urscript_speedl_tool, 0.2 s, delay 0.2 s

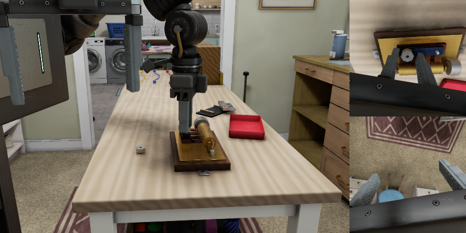R -103 67 329, 0 100 0, 89 0 46, 110. L 24 225 663, 0 100 0, 22 0 98, 32. Camera 307, 0 30 95, 100 0 0

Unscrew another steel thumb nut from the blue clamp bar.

speedl(in_tool([0.000, 0.000, 0.000, 0.00, 0.00, 0.00]), a=5) # right
rq_move(0) # right
speedl(in_tool([0.000, 0.000, 0.000, 0.00, 0.00, 0.00]), a=5) # left
rq_move(219) # left
